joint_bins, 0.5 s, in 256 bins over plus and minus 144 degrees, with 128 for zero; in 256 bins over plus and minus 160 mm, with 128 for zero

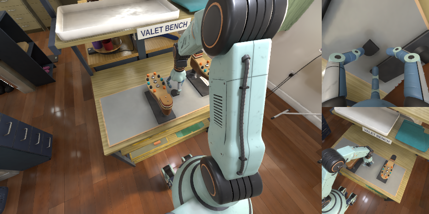R joints 14 25 102 2 45 -121, 462 -121 94, -1 0 -100, -26 97 0, 59, tips 0 -38 147, 32 19 147, -33 19 147. Torso joints 266. Base. Camera 37 181 661, 49 -22 -84, -41 -91 0

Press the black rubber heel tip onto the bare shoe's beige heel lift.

128 134 125 128 125 117 107 128 128 128 128 128 128 128 128 128 128 128 128 128
